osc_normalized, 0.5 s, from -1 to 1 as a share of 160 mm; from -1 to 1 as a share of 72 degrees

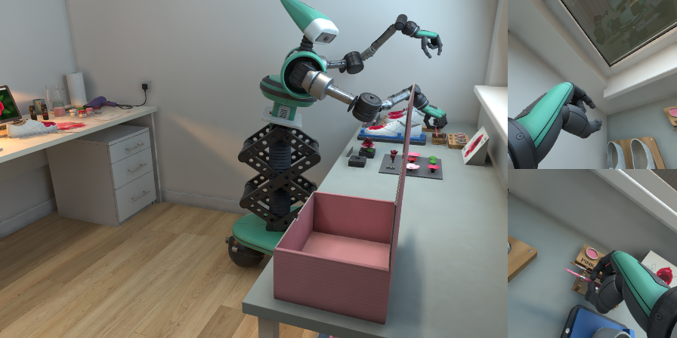R 694 -58 38, 16 12 -98, 95 -28 12, 0, tips 18 36 106, 19 53 108, 7 44 66, -10 42 59, -22 41 53. L 699 126 365, 35 0 -94, -94 1 -35, 13, tips 15 -27 124, 15 -67 125, 6 -43 74, -10 -40 66, -21 -39 60. Base. Camera 51 -1978 519, -10 94 -34, 99 10 -2

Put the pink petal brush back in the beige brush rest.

[0.002, -0.001, -0.134, -0.006, -0.002, 0.007, 1.00, 0.000, 0.000, 0.000, 0.000, 0.000, 0.000, 0.000, 0.000, 0.000, 0.000, 0.000, 0.000, 0.000, 0.000, 0.000, 0.000, 0.000, 0.000, 0.000, 0.000, 0.000, 0.71, 0.000, 0.000, 0.000, 0.000, 0.000, 0.000, 0.000, 0.000, 0.000, 0.000, 0.000, 0.000, 0.000, 0.000, 0.000, 0.000, 0.000, 0.000]
